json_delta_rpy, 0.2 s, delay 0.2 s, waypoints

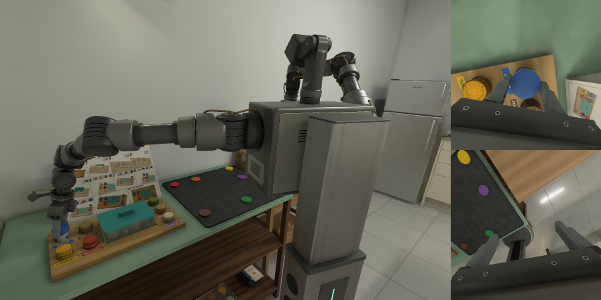R 560 -279 1179, 0 0 -100, 0 -100 0, 110. L 315 842 850, 1 22 -98, 100 -5 0, 56. Base. Camera -564 490 1402, 90 -31 -30, -31 -95 3

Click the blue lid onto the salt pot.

{"right": {"position": {"x": 0.2, "y": -0.2, "z": -0.2}}, "left": {"position": {"x": 0.9, "y": 0.2, "z": -10.0}, "rotation": {"roll": -0.1, "pitch": 0.1, "yaw": 9.7}, "grip": 0.40}}
